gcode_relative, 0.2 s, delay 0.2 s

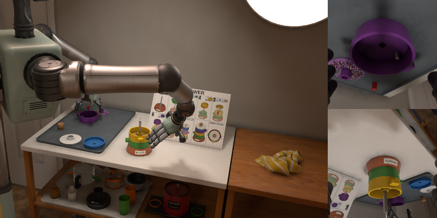R 604 -84 168, -4 54 -84, -100 -7 0, 126, tips 0 -75 145, 23 74 147, 0 74 147, -23 74 147. L 484 541 92, 12 41 -90, -96 28 0, 121, tips 0 70 145, 23 -69 146, 0 -69 147, -23 -69 146. Base. Camera -217 -1292 937, 51 76 -39, 84 -53 6

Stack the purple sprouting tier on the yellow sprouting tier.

T2 G91 G1 X2.4 Y7.5 Z-15.1 A0.0 B0.0 C0.0 S121.9
